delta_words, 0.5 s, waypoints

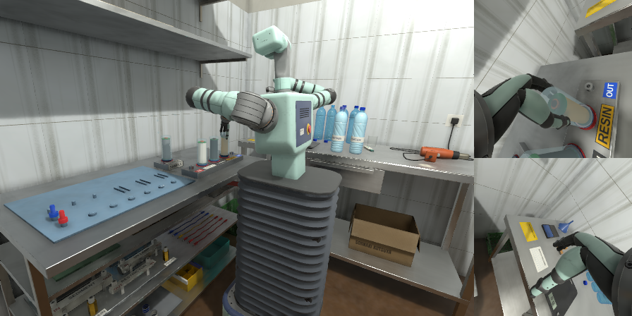R 246 79 1520, 0 100 1, 2 -1 100, 81, tips 13 -10 103, 18 89 104, 3 90 105. L -65 234 1344, 1 100 0, 39 0 -92, 50, tips 13 -7 105, 20 -70 105, 5 -70 105. Base. Camera 393, 1 26 97, 100 -3 0

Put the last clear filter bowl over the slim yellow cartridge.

R right 0 L left 1 down 2 cw 9 close 15t503469494i498515498m500517496 B500500500
